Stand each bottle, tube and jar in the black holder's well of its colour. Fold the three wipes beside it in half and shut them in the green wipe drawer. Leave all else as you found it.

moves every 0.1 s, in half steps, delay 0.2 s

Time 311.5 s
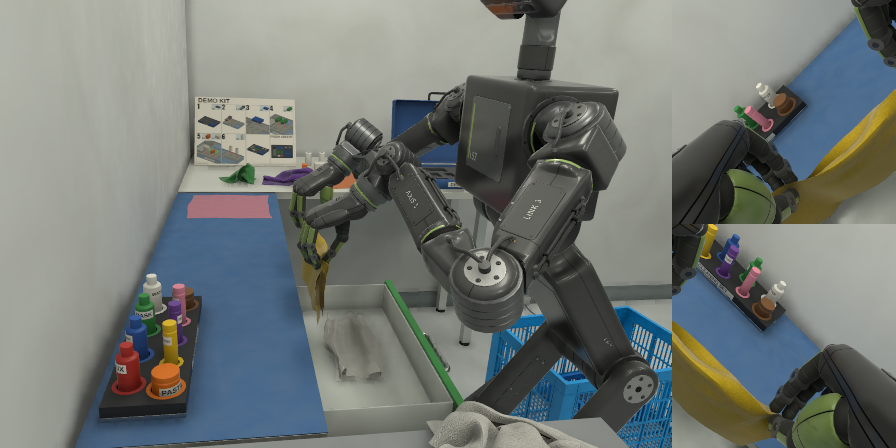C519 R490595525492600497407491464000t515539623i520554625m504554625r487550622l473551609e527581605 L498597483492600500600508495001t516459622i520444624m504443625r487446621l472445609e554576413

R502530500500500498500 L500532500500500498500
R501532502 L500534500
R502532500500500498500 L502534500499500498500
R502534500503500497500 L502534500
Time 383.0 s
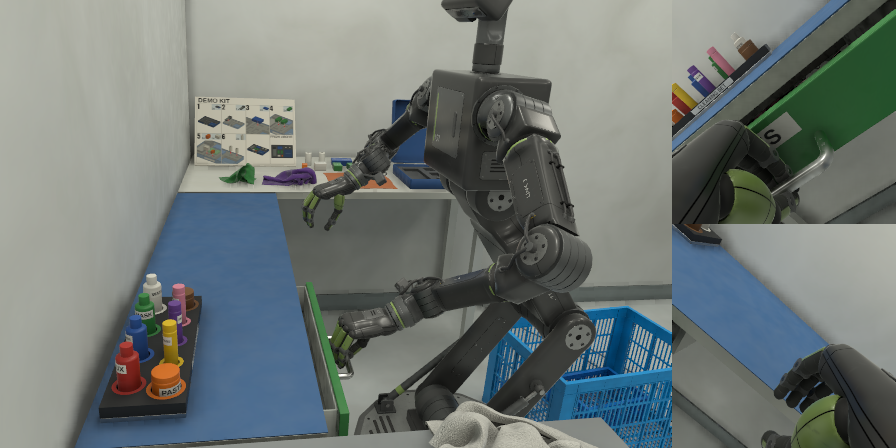C519 R494615592474596492409472470031t515524624i521570626m504570625r487570621l472573609e539579680 L508655493460592494590540515000t515460623i520451623m504455623r488453620l472447609e588577449

L463486490
L465486491
Lr500501500
hold
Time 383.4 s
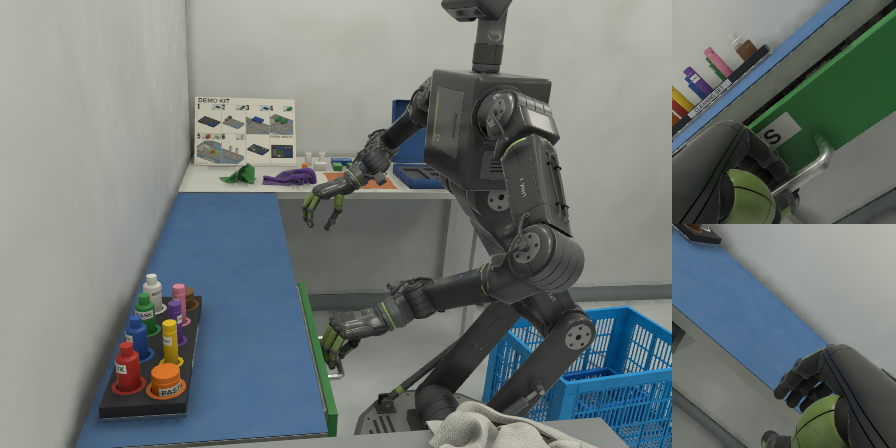C519 R494615592474596492409472470031t515524624i521570626m504570625r487570621l472573609e539579680 L504655493460592494590540515000t515460623i520451623m504455623r488454620l472447609e586578449

hold
L477486492r500501500
L473486491
L471486491
L471486491r500501500
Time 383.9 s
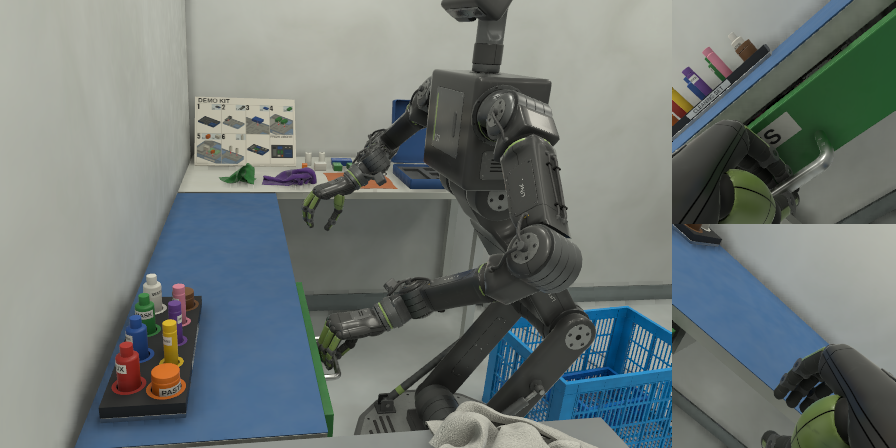C519 R494615592474596492409472470031t515524624i521570626m504570625r487570621l472573609e539579680 L503655492461592494590540515000t515460623i520451623m504455623r488455620l472447609e585578450

L471486491
L473486491
hold
L479486493
